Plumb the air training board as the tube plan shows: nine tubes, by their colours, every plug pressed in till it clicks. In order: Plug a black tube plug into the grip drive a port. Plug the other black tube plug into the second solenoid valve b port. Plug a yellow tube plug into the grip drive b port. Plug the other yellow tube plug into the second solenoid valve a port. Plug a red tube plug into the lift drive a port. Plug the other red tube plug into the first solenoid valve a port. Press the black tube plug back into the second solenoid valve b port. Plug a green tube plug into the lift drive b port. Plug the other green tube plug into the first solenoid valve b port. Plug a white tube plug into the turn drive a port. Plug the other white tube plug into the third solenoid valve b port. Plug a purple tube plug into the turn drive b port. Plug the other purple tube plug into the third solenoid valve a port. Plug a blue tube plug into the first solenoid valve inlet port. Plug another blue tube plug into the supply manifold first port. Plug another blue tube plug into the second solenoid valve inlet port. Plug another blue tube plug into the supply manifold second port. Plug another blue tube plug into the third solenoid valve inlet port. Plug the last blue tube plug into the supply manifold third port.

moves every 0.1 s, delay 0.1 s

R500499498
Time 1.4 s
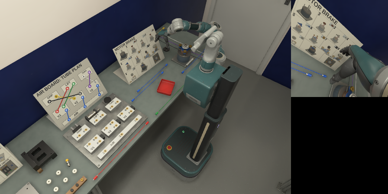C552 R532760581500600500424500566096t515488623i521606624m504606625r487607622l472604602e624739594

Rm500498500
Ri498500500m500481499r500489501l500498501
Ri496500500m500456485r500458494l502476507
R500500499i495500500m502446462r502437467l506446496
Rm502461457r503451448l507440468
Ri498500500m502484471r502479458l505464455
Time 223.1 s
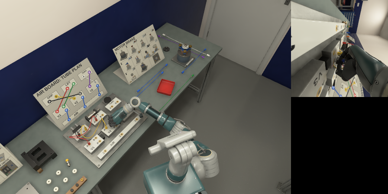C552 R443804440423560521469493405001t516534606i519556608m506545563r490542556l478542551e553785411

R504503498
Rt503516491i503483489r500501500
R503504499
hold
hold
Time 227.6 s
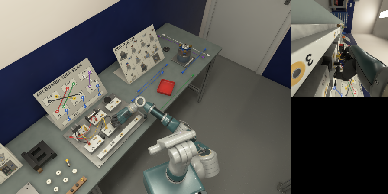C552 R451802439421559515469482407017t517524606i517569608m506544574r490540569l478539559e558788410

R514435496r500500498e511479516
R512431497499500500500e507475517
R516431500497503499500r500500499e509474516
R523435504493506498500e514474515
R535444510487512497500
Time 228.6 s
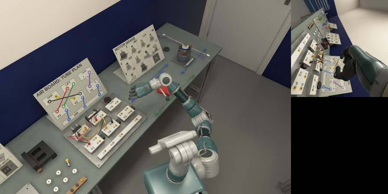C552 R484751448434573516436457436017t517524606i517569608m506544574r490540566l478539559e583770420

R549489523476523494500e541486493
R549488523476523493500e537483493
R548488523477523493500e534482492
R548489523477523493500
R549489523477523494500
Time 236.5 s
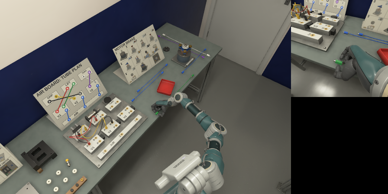C552 R520820464469587461422500562014t518526606i518566608m506544574r490540566l478539559e599772400

Rt499503500i500495500
Rt499503500i500495500
Rt499503501i500496501
Rt499503501i500496501
Rt499503500i500496500
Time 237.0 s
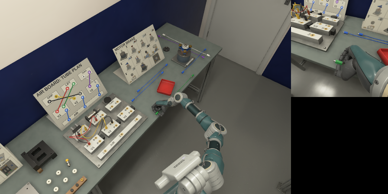C552 R520820464469587461422499562006t518531606i518560608m506544574r490540566l478539559e599772400

Rt499504500i500495500
Rt499502499i500498499
Rt500508496i502492496m500500497r500500497l501501499
Rt501514493i503487492l501501497
Rt501515493i503486492m500500497r500500497
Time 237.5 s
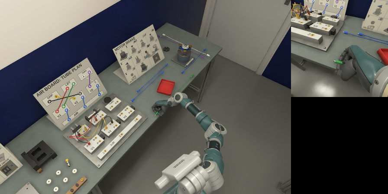C552 R520821464469587461422500562002t519533605i519557607m506544573r490541565l479539558e599772400

Rm500500497r500500497l501500498
Rm500500497r500500497l500500498
Rm500500497r500500497l500500498
R500502498
R500501498m500500497r500501497l500501498
R500498498
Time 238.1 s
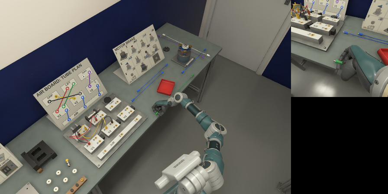C552 R520820464469587461422500562001t519534606i519557607m507544568r490540560l479540554e599772400

R501495498m500500497r500501497l500501498
R501491498
R500488498t501510495i502490495m500501498r500501498l500501498
R499484498t500506497i501494497m500501498e503492503
R499481498r499501499
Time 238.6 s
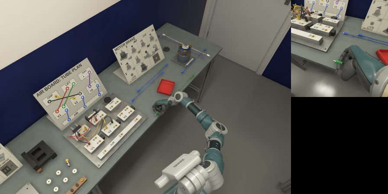C552 R520818464469587461422500562001t518534606i519556607m507544564r490542556l478541551e600771401

R500475499r499501500
R500468498
R500457499
R500448499502499500500
R499444498505498498500
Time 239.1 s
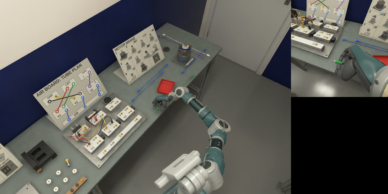C552 R520803464469587461422500562002t518534606i519557607m507545563r490543556l478542551e603765402

R499443497508497497500
R498443497510496496500t501508496i502492496e501477506
R499443497513495495500t501509495i502491495
R499443496515494494500t501506497i501494497
R498443496515494494500
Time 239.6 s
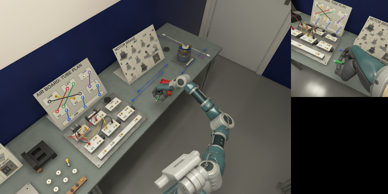C552 R520775464476593473418495557002t518534606i519557608m507545563r490543556l478542551e604754405

R498443496515494494500t501508496i501492496
R498444496515494494500t501507496i501493496
R498444496515494494500t501506497
R499444496515494494500
R499444495515494494500
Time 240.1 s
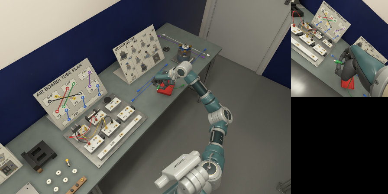C552 R520746464488599498412490546002t518534606i519557608m507545563r490543556l478542551e599743409

R499444496515494495500
R498444496515494495500e485471504
R499445495515495494500
R498445493516495494500
R495446491516494494500
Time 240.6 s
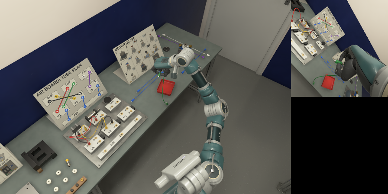C552 R520717464497597524407489534002t519534606i519557608m507545563r490543556l478542551e591729411

R490448485516494494500
R485452478517494493500
R479460469516494494500
R473469462515494494500
R469481458513495495500
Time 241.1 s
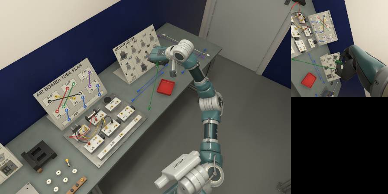C552 R514692456503586551403491521002t519534606i519557608m507545563r490543556l478542551e581715411

R467490455511496496500e485490499
R466496454509497497500e484492499
R466498453508497497500e481490498
R465500453508497497500
R466501454507497497500
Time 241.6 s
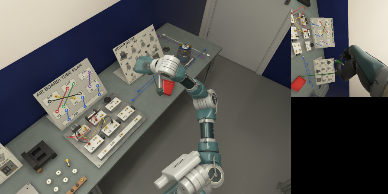C552 R498686435505574567401495512002t519534606i519557608m507545563r490543556l478542551e572709410

R466500455507497497500
R468500457507497497500
R473500463506497498500e482485492
R481500472505498498500e493483492
R491500484e499489495
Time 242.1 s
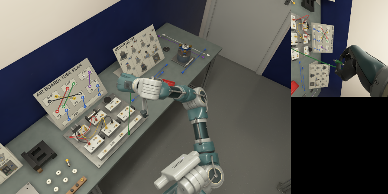C552 R481686413505565576400499507002t519534606i519557608m507545563r490543556l478542551e558703407

R497500493
hold
hold
Rt500505497
hold
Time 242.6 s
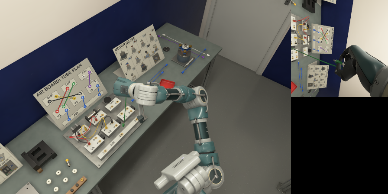C552 R479686410505563577400500506002t519534606i519557608m507545563r490543556l478542551e558699406

hold
hold
hold
hold
hold
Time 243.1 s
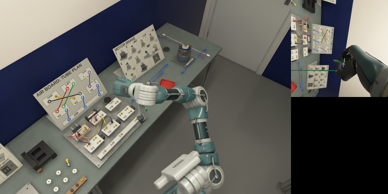C552 R479686410505563577400500506002t519534606i519557608m507545563r490543556l478542551e558699405

hold
hold
hold
hold
B500499501
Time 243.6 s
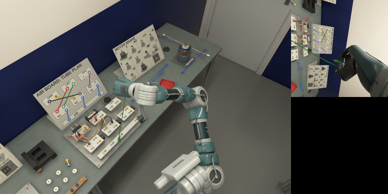C552 R479686410505563577400500506002t519534606i519557608m507545563r490543556l478542551e558699406

B499496504
B497492509
B495487515
B493481521
B492476527
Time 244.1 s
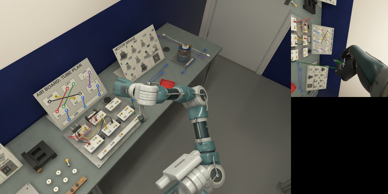C552 R479686409503563577400500504002t519534606i519557608m507545563r490543556l478542551e558699407

B490472532
B489468537
B488464541
B487460546
B486457550
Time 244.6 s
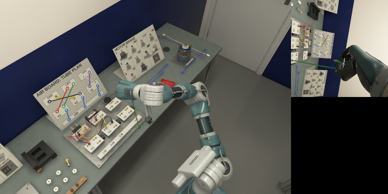C552 R480686406494563577400500492002t519534606i519557608m507545563r490543556l478542551e560699413

B485453554
B484450557
B483447561
B482444564
B481442566
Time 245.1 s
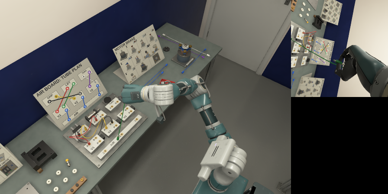C552 R484686400479563575404500472002t519534606i519557608m507545563r490543556l478542551e560699423

B481440568
B481439569
B481438571
Rt500505498i502493495 B481438571
B481437572
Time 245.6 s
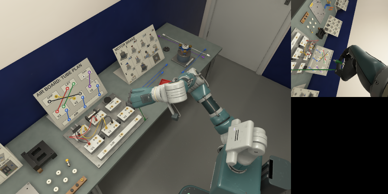C552 R490686395461563567414500450002t519534606i519557608m507545563r490543556l478542551e558699435

B481437571
B481438571
B481439569
B481440568
B482442566
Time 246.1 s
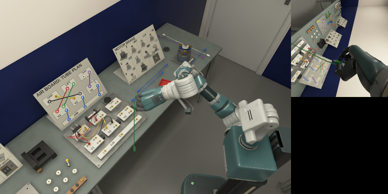C552 R497686390445563555429500429002t519534606i520556607m507545563r490543556l478542551e552699447

B483444564
B483447561
B483450558
B484453554
R502499498 B486456550
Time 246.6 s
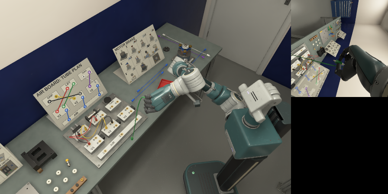C552 R503686388434563541447500415002t519534606i520556607m507545563r490543556l478542551e545699455

B487459546
B488463542
B489468537
B490473532
B491477527
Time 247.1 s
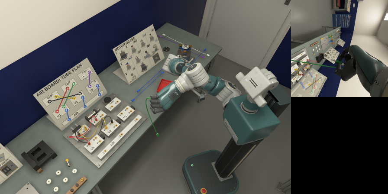C552 R509686388428563530462500408002t519534606i520556607m507545563r490543556l478542551e539699461

B493481522
B495486516
B497491510
B498496505
hold
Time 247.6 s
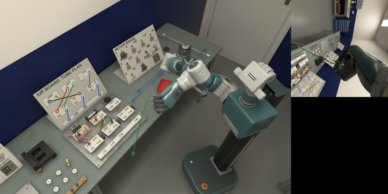C552 R511686388426563524469500405002t519534606i520556607m507545563r490543556l478542551e536699463

hold
hold
hold
hold
hold
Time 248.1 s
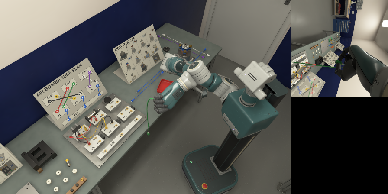C552 R511686387426563524469500405002t519534606i520556607m507545563r490543556l478542551e536699463

hold
hold
hold
hold
hold
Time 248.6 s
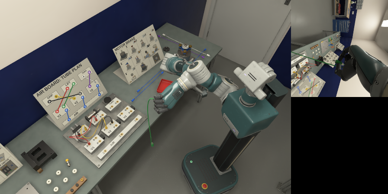C552 R511686388426563524469500405002t519534606i520556607m507545563r490543556l478542551e536699463

hold
hold
hold
R502514499500499501500
R503530499
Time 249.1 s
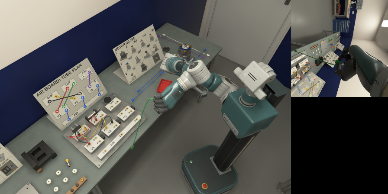C552 R511686388426563524469500405002t519534606i520556607m507545563r490543556l478542551e536699463

R502545500500498501500
R502551500501497501500t501506497i500492495
R503555499501497501500t501508497i501491495
R504557499500497501500t501509496i502490494
R503557499500497501500t501511495i502489493e496532519
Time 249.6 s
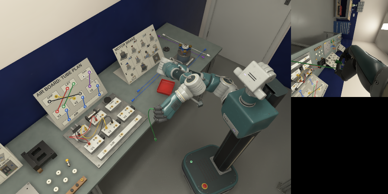C552 R512708388424561522473500404002t519534606i519556607m507545563r490543556l478542551e531713469

R503557500500496501500t502513493i502487491
R503557500501497501500t502512494
R502557500501497501500t501507497i498492494r500501499
R500557501501497501500
R497556504500497501500t500505498i501494496
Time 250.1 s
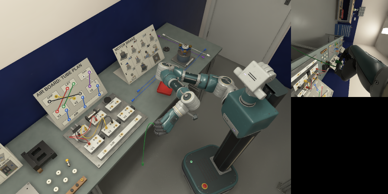C552 R512738388422560518478500402001t520534606i519556607m507545563r490543556l478542551e530730477

R492555509500497501500e510531526
R487553513500497501500e513527532
R482550517500497502500e517525534
R476546520501497501500t500506498i501493496e519522536
R470538525501498501500e521512535
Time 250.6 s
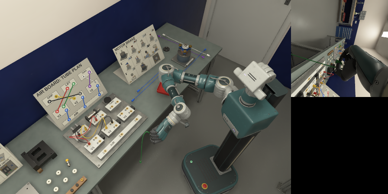C552 R507766393420558513483500401002t520534606i519556607m507545563r490543555l478542550e535745490

R465533529500498501500t500505498e522506534
R462525531t500507497i502492495
R460518533t500506497
R458512534t500508497
R457508534t500505498i501493496
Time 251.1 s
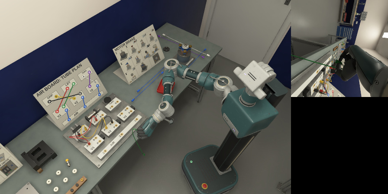C552 R488782408419558512486500401002t520534606i519556607m507545563r490543555l478542550e546749506

R457506534
R457505534
R457505535
R457505535
R456504535e497488499
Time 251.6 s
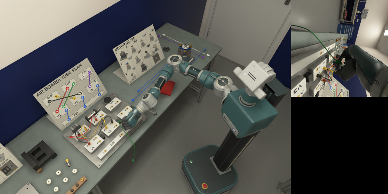C552 R465786426419558511486500401002t519534606i519556608m507545563r490543555l478542550e550746512

R458505534e494489495
R461503531t500506497i501493495e493489493
R466504528t500505498e492491491
R466503527e491501489
R466506527e490517486
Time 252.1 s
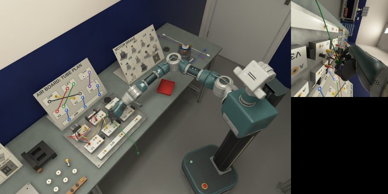C552 R443789443419558511486500401002t519534606i519556607m507545563r490543555l478542550e547741510

R468511525e491526484
R477517520t499508496i501493497
R487519512
R495511504
R500503500501500501500i501492496
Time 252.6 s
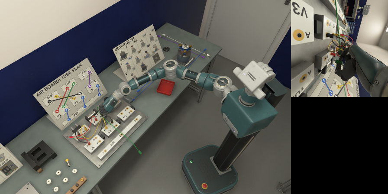C552 R428796455419558511486499401001t519534606i519556608m507545563r490543555l478542550e543750503

hold
hold
hold
hold
hold
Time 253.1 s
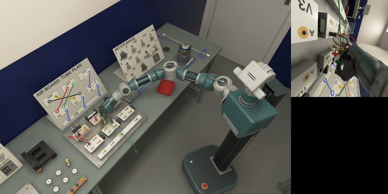C552 R427797455419557511486500401001t518534606i519556608m507545563r490543555l478542550e543751502

R502498499
hold
R502497499
hold
hold
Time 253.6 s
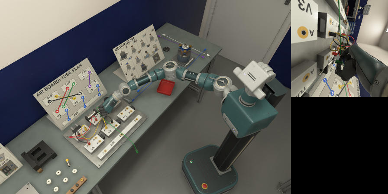C552 R427797455419557511486500401001t518534606i519556608m507545563r490543555l478542550e543751502

hold
R500505498
R497511497
R496514497
R497511497
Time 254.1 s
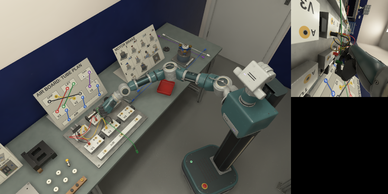C552 R426799455419557511486500401001t518534606i519556608m507545563r490543555l478542550e543753501

R500509499
R501506499
R502504499
R502503499
R504501499
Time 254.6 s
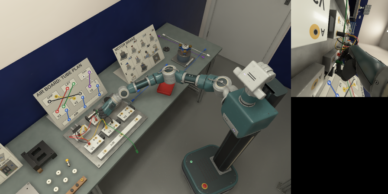C552 R425804454419557511486500401001t518534606i518556608m507545563r490543555l478542550e542756498

R506500498t500508496i502491495
R508499498t501510495i502489494
R508500498t501512494i502488493
R508500498t502513493i503486492
R509501498t502515492i502485490
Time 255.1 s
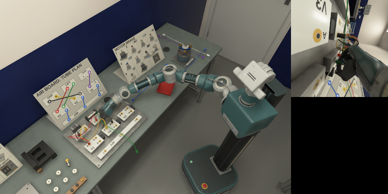C552 R427804454419557511486500401001t517534606i519557609m507545563r490543555l478542550e543756500

Rt503516491i501483488
R506501499
hold
R504501499
hold
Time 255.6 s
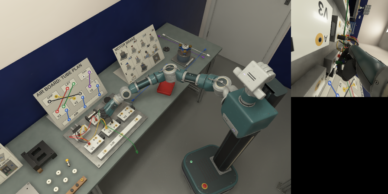C552 R428805454418557511486500401001t515534607i518557609m507545563r490543555l478542550e543756501

hold
R504501499497500500500t504518489i504482487
R504501500495500500500t504519488i504481486
R505503500496500500500t505520488
R504506500497500500500
